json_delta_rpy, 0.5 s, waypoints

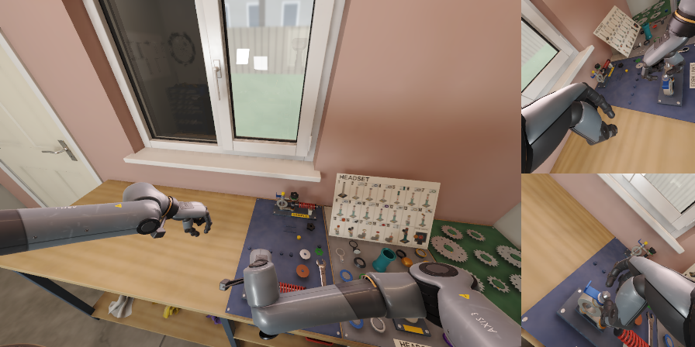R 416 66 114, 1 1 -100, 99 10 1, 11, tips 14 26 108, 26 65 109, 6 44 75, -13 41 66. L 469 265 232, 0 -1 -100, -73 68 -1, 3, tips 17 -32 123, 25 -60 125, 6 -44 75, -13 -40 66. Base. Camera 137 11 728, 81 12 -58, 15 -99 0

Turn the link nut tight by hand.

{"right": {"position": {"x": -24.0, "y": 8.6, "z": 0.9}, "rotation": {"roll": 0.0, "pitch": -0.1, "yaw": 0.1}, "grip": 0.09, "thumb": {"thumb_x": 4.7, "thumb_y": 2.0, "thumb_z": -0.5}, "index": {"index_x": -0.1, "index_y": 0.3, "index_z": 0.0}, "middle": {"middle_x": 0.0, "middle_y": -0.1, "middle_z": -0.1}, "ring": {"ring_x": -0.2, "ring_y": 0.1, "ring_z": -0.5}}, "left": {"position": {"x": 0.3, "y": 2.2, "z": -0.5}, "rotation": {"roll": -0.1, "pitch": 0.0, "yaw": 0.0}, "grip": 0.04, "thumb": {"thumb_x": 0.1, "thumb_y": -0.4, "thumb_z": 0.1}, "index": {"index_x": 0.4, "index_y": 0.0, "index_z": 0.0}, "middle": {"middle_x": 0.0, "middle_y": 0.0, "middle_z": 0.1}, "ring": {"ring_x": -0.1, "ring_y": -0.1, "ring_z": -0.3}}, "base": {"forward": 0.0, "left": 0.0, "turn_left": 0.2}}
